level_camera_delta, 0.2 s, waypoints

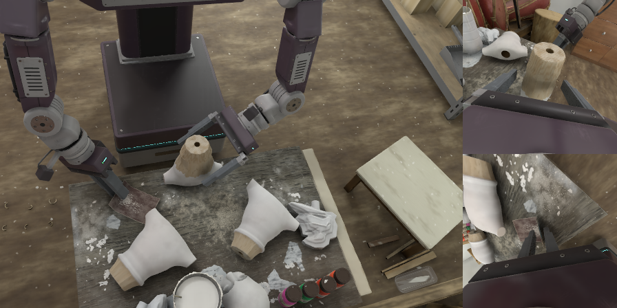R -142 867 385, 45 87 -19, -80 49 34, 21. L 34 811 452, -75 48 -45, -51 0 86, 110. Camera 1341, 13 85 50, 99 -15 0

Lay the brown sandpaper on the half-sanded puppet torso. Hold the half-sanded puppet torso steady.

R500501499500500500500 L499501498500500500500
